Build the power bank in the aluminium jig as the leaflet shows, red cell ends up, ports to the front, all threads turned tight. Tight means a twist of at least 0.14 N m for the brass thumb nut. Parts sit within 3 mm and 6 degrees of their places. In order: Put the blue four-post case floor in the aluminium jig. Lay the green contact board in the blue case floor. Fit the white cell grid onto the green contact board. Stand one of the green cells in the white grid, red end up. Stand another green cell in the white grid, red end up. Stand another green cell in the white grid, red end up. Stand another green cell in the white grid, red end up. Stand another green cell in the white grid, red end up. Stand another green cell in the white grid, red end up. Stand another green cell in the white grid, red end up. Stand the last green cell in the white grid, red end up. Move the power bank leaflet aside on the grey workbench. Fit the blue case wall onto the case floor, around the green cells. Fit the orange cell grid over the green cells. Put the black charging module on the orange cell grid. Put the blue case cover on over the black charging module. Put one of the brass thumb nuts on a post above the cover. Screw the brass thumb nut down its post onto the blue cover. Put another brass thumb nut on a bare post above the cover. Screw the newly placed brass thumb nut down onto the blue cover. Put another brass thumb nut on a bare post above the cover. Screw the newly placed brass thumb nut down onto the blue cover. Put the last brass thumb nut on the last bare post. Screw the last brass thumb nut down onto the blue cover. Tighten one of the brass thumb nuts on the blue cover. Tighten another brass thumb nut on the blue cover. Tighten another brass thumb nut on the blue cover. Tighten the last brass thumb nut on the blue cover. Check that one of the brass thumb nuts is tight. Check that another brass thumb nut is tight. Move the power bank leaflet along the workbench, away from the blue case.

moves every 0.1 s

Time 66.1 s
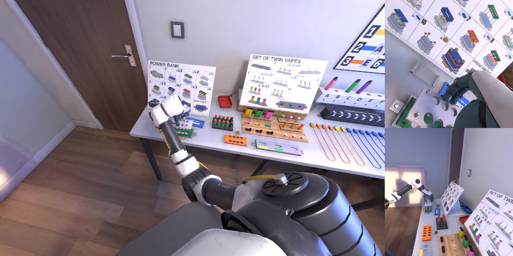C549 R483638384500600501520499598041t513518625i524572625m506575626r490543556l478542551e507622292 E468547

R500504498
R500504499
R500504499
R500504499
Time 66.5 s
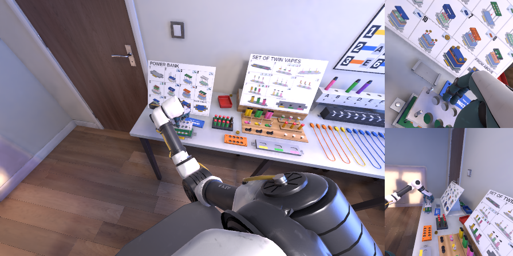C549 R483640384500600501520499598041t513518625i524572625m506575626r490543556l478542551e507622292 E468547

R500504499
R500504499
R499504498
R499504498
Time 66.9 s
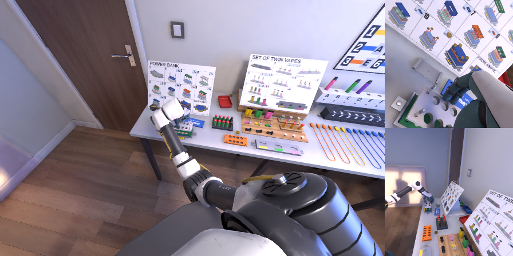C549 R483643384500600500520500598041t513518625i524572625m506575626r490543556l478542551e508623291 E468547

R500504499
R500504499
R500503499
R499504498
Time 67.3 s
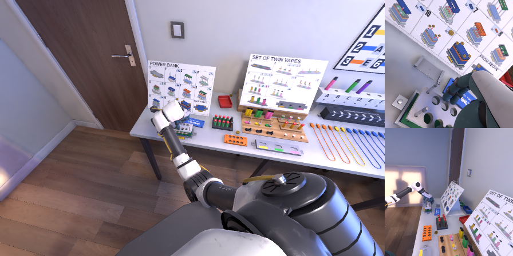C549 R483645384500600501520499598041t513518625i524572625m506575626r490543556l478542551e508623290 E468547

R500504499
R500504499
R500504499
R500504498
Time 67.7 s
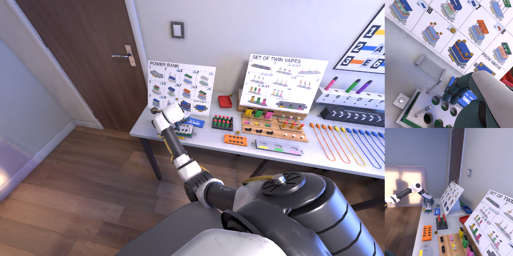C549 R483647385500600501520499598041t513518625i524572625m506575626r490543556l478542551e509624290 E468547

R500504498
R499504499
R499504499
R500504499
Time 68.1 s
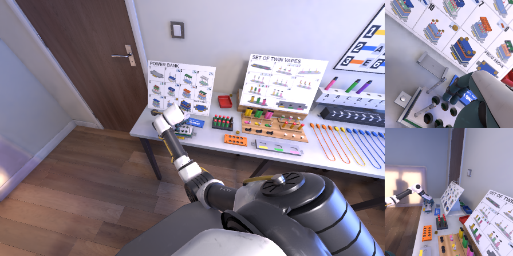C549 R483650384500600501520499598041t513518625i524572625m506575626r490543556l478542551e509624289 E468547

R500504498
hold
hold
hold
Rt503520496i499493499m500490498
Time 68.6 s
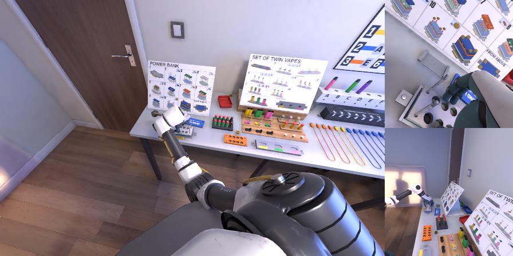C549 R483652384500600501520499598041t513518625i524572625m506575626r490543556l478542551e509625289 E468547

Rt503510500i499503502m499487494r500500501
Rt502493502i497517502m499472475r500498502l500499501
Rt501478500i494529499m499469460r500498506l500499503
Rt500471498i496526498m501481458r500499506l501498506
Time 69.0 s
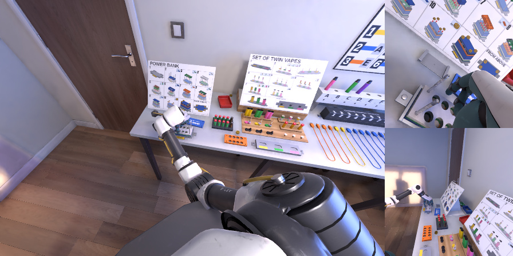C549 R483652384500600501520499598049t515506626i519594627m505546594r490541559l478541553e509625289 E468547

Rt501479498i495518496m501496476r500499504l501498507
Rt501487498m501498490r500500502
Rm500500495r500500502l500500503
Rt500497499r500500502
